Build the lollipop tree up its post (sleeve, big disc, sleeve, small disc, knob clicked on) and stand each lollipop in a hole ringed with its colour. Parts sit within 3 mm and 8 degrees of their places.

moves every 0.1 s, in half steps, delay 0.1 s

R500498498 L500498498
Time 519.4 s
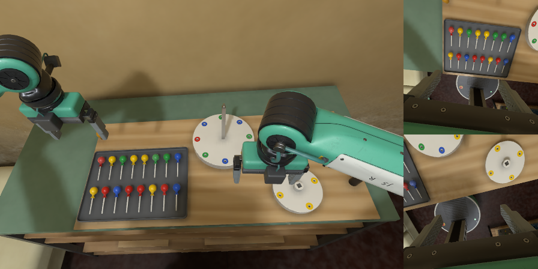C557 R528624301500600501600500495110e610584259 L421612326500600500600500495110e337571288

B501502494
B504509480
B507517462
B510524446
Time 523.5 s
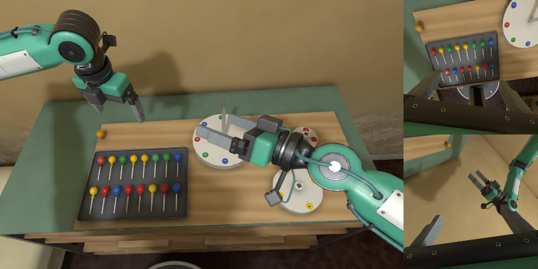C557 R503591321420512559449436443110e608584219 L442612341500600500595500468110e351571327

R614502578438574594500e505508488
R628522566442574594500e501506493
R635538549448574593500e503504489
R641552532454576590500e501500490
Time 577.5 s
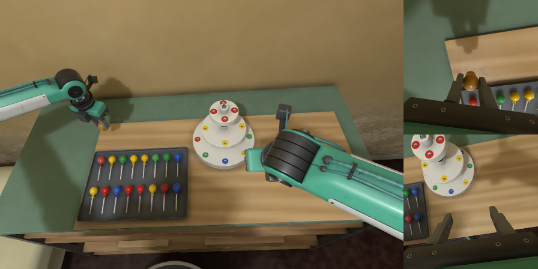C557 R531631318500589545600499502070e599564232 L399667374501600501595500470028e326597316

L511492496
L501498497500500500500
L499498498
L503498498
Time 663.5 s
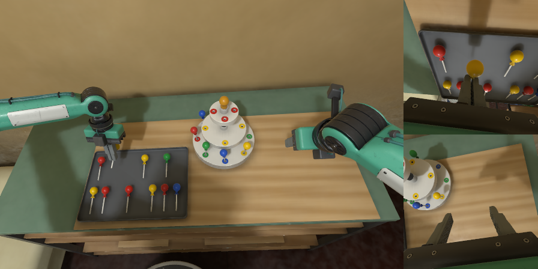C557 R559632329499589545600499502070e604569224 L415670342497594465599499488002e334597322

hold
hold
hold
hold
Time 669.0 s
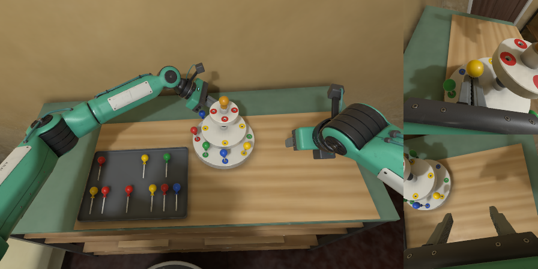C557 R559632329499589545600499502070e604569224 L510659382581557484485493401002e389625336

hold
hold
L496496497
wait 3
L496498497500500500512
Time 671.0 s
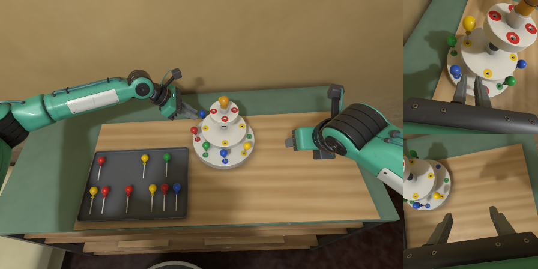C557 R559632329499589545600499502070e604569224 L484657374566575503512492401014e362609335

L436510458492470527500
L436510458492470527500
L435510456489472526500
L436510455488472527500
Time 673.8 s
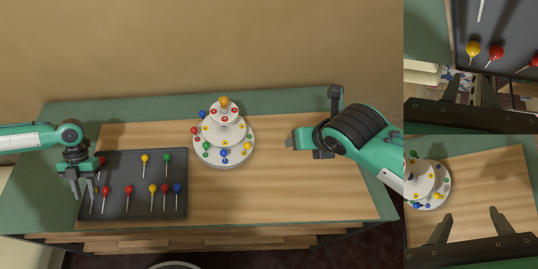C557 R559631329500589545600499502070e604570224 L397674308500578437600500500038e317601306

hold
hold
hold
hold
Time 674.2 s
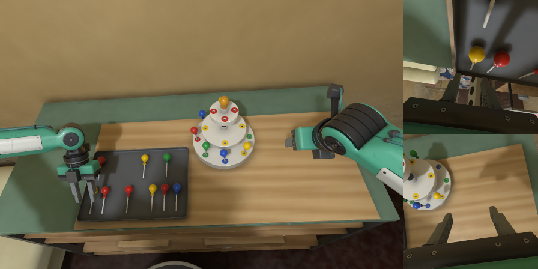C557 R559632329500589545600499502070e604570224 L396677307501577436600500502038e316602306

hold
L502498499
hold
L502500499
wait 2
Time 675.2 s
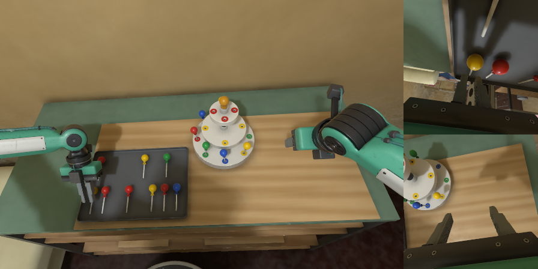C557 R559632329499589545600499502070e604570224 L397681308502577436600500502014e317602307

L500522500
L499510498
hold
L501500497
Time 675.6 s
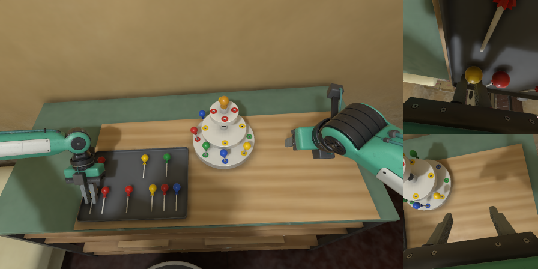C557 R559632329500589545600499502070e604570224 L397685309502577436600500502014e319604308

L502500499500500500494
hold
L499500498
hold
L499500498500500500493
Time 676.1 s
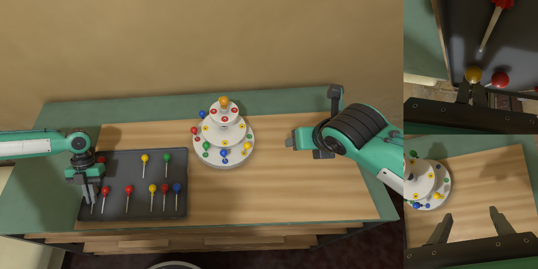C557 R559632329499589545600499502070e604570224 L397685309502577436600500502007e319604308

hold
hold
hold
L502486499502500499500
L504458500
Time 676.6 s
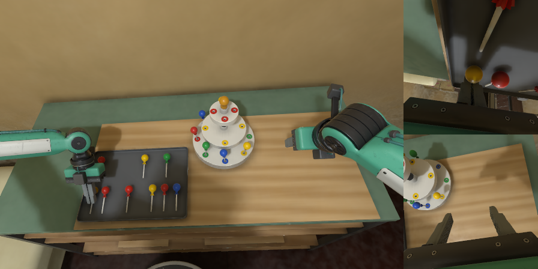C557 R559632329499589545600499502070e604570224 L397685309502576436600500502002e319604308

L521438509511502499500
L546436525523506501500
L560450533530508500500
L553470530525506500500
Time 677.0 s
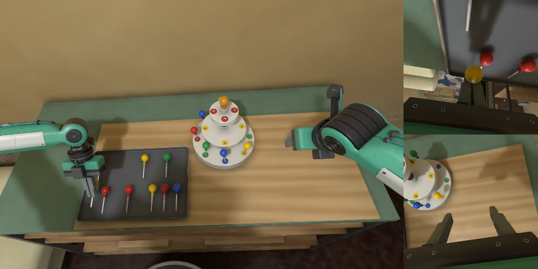C557 R559631329500589545600499502070e604570224 L403674312500583445600499500002e319600309

L536486519515502498500e523484524
L516494507508502498500e514490513
hold
hold
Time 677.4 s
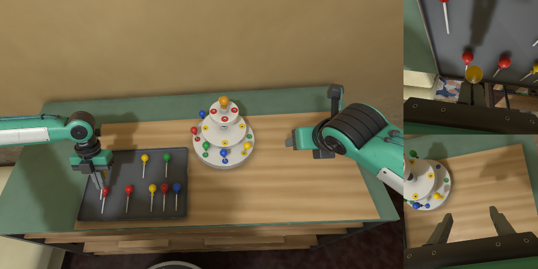C557 R559632330499589545600499502070e604570224 L409671316500588453600498497002e324597314

hold
L517494509507500501500
L534490520515502498500
L556486531526506497500
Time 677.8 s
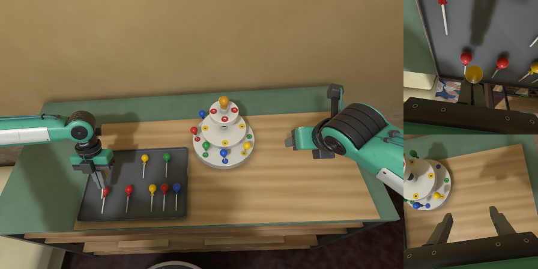C557 R559631329500589545600499502070e604570224 L411671317500590456600498497002e324597314

L570484539534508495500
L580480545538510495500
L581480547538510495500
L580478545539510492500e565478539
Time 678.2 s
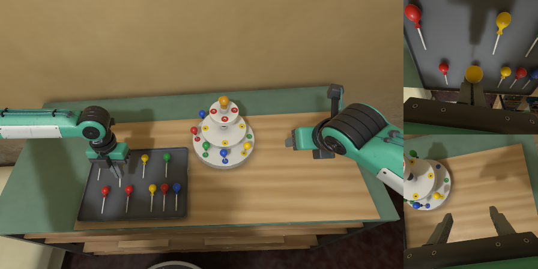C557 R559632329500589545600499502070e604570224 L426667326501598478599497490002e334595322

L580478545539510492500e559476536
L580478545538510490500e564480533
L580478545536510491500
L578478546536510491500
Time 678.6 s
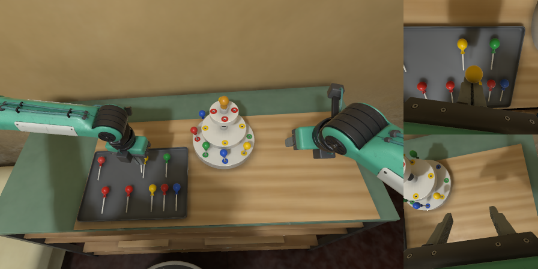C557 R559632329500589545600499502070e604570224 L443663335506600505598495482002e347590329

L581474547537510489500
L581476547537510489500
L580476545537510489500
L579476543537510489500e558492518
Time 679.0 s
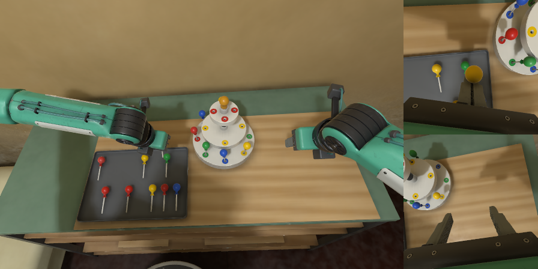C557 R559632329500589545600499502070e604570224 L460658345515595529596493473002e359588334

L579474543536510487500e559494515
L579476543534510488500e556500515
L578478546532510487500e557504512
L575484548528510489500
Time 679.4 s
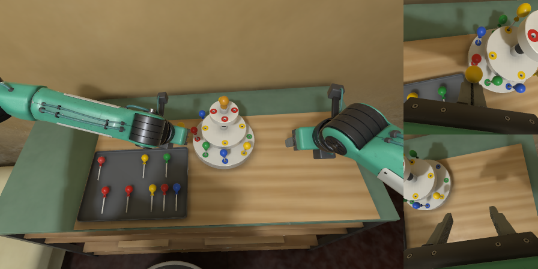C557 R559631329499589545600499502070e604570224 L478654354525583550593493465002e372587337

L568490549525508491500
L555498545518506492500
L540504539510504494500
L520504523
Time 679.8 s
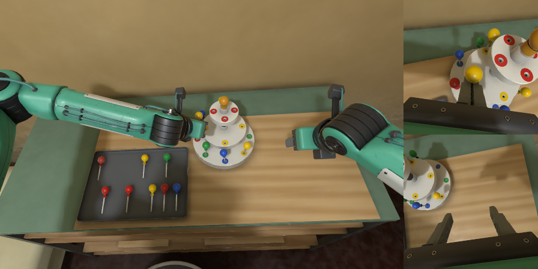C557 R559632329499589545600499502070e604570224 L491652363533573560591493459002e382589339

L504502507502500499500
hold
hold
L497498499
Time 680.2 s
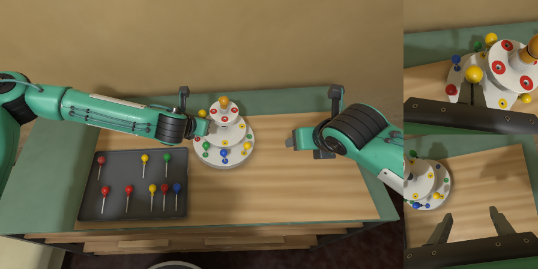C557 R559632329499589545600499502070e604570224 L493653365534572561591493458002e384591339

hold
L497498499
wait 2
L496500497
L497504495
L497508495
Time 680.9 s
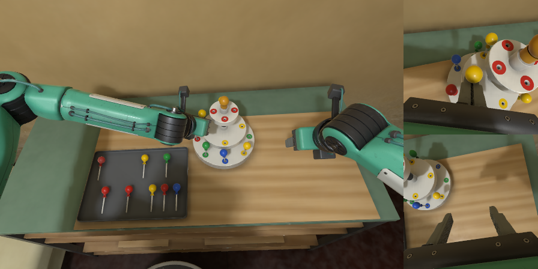C557 R559632329499589545600499502070e604570224 L493653365534572561591493458002e384591339

L498508497e507500501
L497508499
L497508499
L496512497
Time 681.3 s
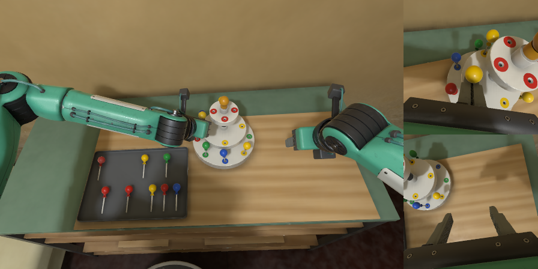C557 R559632329499589545600499502070e604570224 L493655365534572561591493458002e385591340

L496510497
L499510498
L499510498501500502500
L497508499
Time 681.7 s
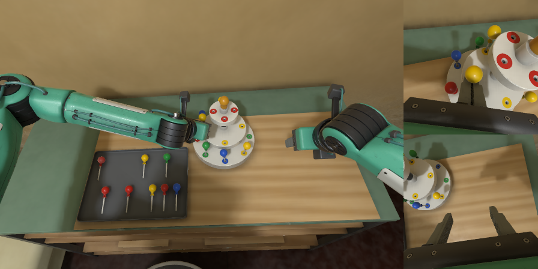C557 R559632329499589545600499502070e604570224 L493658365534572561591493458002e385593340

hold
hold
hold
hold
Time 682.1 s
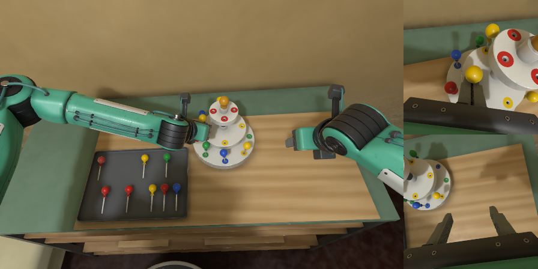C557 R559632329499589545600499502070e604570224 L493658365534571561591493458002e385593340

hold
L497500499498500501511
hold
L497498499
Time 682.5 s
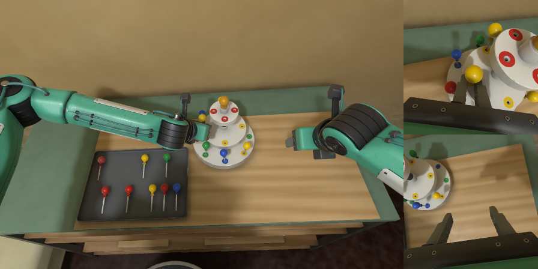C557 R559632329499589545600499502070e604570224 L493659365533572561591493458013e385593340

hold
L492488486
L483476466
L470472455494498501500e480480497
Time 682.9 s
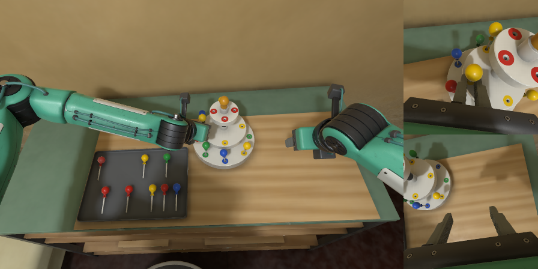C557 R559632329499589545600499502070e604570224 L492657363533572561591494458013e385593340

L456484454482494505500e475476496
L447500463472490511500
L447512475467488514500
L448516481466490512507
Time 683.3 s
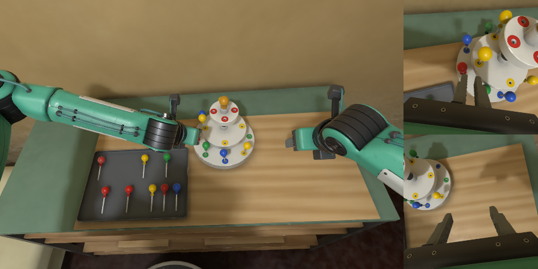C557 R559632329499589545600499502070e604570224 L483655355526581552593493464013e380589339

L449516482466490512500
L451516482466490512500
L451516482465488510500
L453516481465490510500e482506496
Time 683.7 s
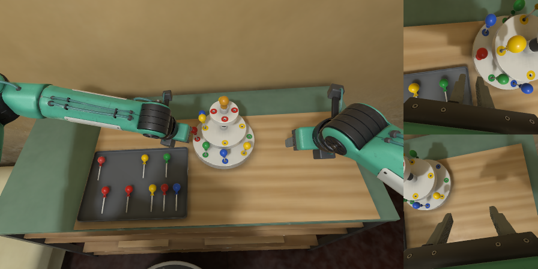C557 R559632329499589545600499502070e604570224 L473659352515594532596494472020e374589338

L451516482463490511500e482504496
L453514481464490509506
L453514481464490509500
L452514479464490509500
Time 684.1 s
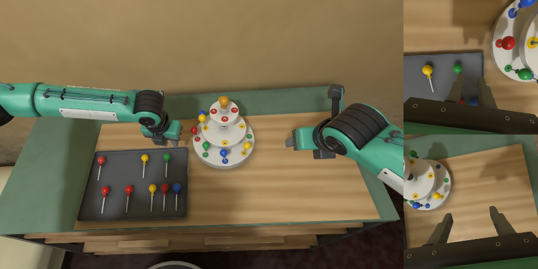C557 R559632329499589545600499502070e604570224 L464662348507599507598494481026e369590337

L454512480464490509500
L454512480464490506500
L454510480464492506500
L453510481463492504507
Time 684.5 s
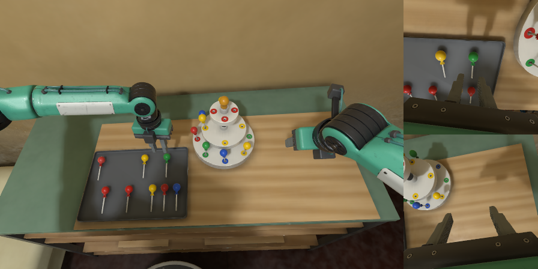C557 R559632329499589545600499502070e604570224 L454665344502598482599496489026e364595336

L454510480463490504500
L454512480463490504504
L455512481463492504500e485518494
L458514482465492503500e488520495
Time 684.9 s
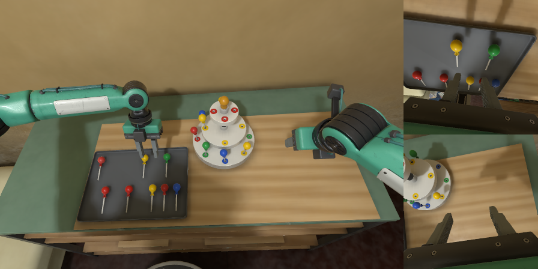C557 R559632329499589545600499502070e604570224 L445668341500590457600498496038e358600334

L459520484467492502500
L466530484473494501500
L476540490480496502500
L487536493489498501500
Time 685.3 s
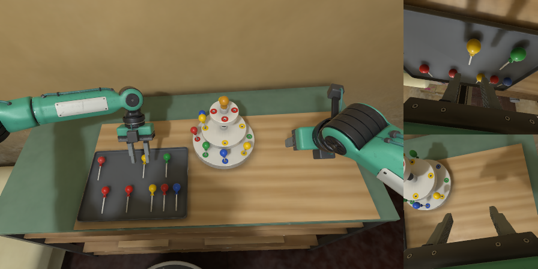C557 R559631329499589545600499502070e604571224 L438673338502579438600499501038e355605333

L495520496
hold
L499498498500500500500
hold
L499508498500500500487
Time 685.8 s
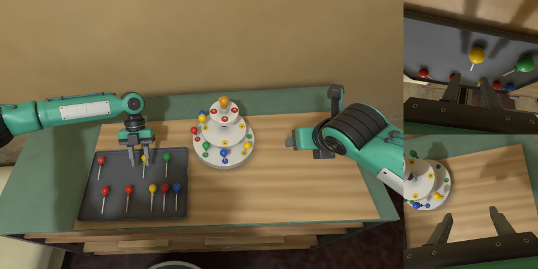C557 R559632329499589545600499502070e604570224 L437677338502576436600500502038e355608333

L499524498
L501534497500500500488
L502534499
L500526500
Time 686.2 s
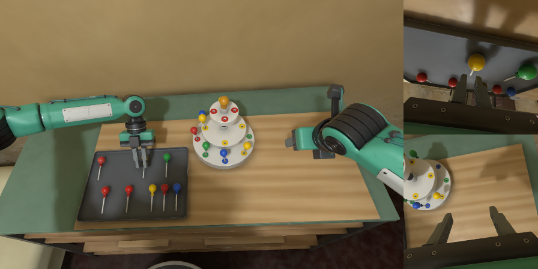C557 R559632329499589545600499502070e604571224 L437681338501576435600500502014e356611333

L499516498
L499504498502500499500
L499500498
hold
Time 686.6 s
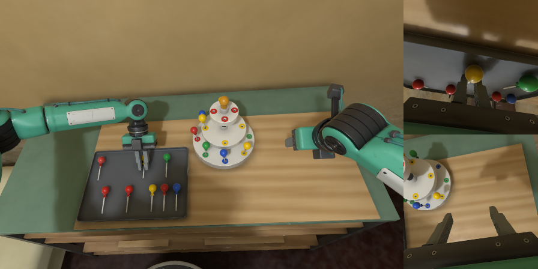C557 R559632329499589545600499502070e604570224 L437685338502576435600500502014e357613333

L499500498500500500495
hold
hold
hold
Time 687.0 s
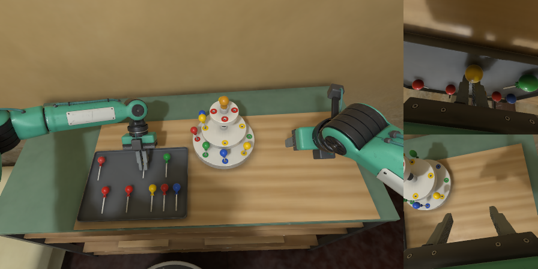C557 R559632329499589545600499502070e604570224 L437685338502576436600499502007e357613333

L499500498500500500493
hold
L499494498
L501470497503500501500e498480501
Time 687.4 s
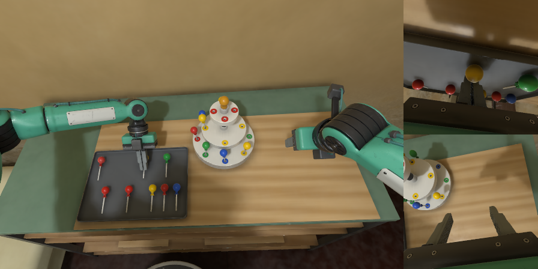C557 R559632329499589545600499502070e604571224 L437685338502576435600499502002e357613333

L506442499507502501500e500464504
L528432501519506501500
L548440501529510502500
L563454502535514501500
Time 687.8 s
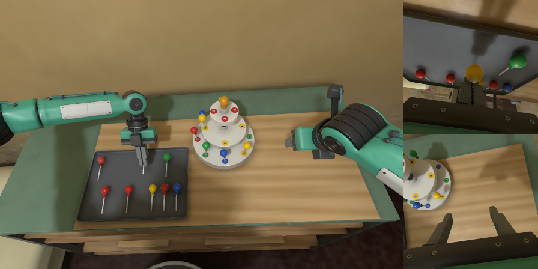C557 R559632329500589545600499502070e604570224 L441675338500582443600500499002e357607333

L562470504537514500500
L549482502531512499500
L535488501522508499500
L518494499511504499500
